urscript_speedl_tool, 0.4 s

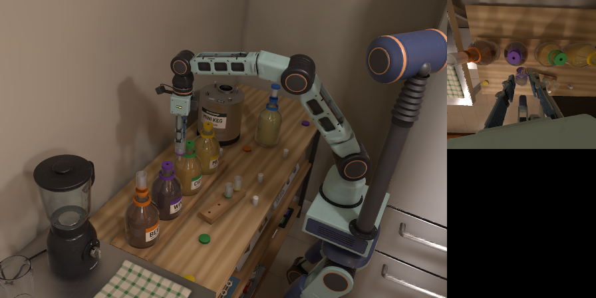R -65 877 1322, 1 100 -1, 15 1 99, 34. Base. Camera 1219, 5 56 82, 100 -9 0

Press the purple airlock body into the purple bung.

speedl(in_tool([0.082, -0.034, -0.023, 0.00, 0.00, 0.00]), a=5)
rq_move(208)
set_base([0.000, 0.000, 0.000])
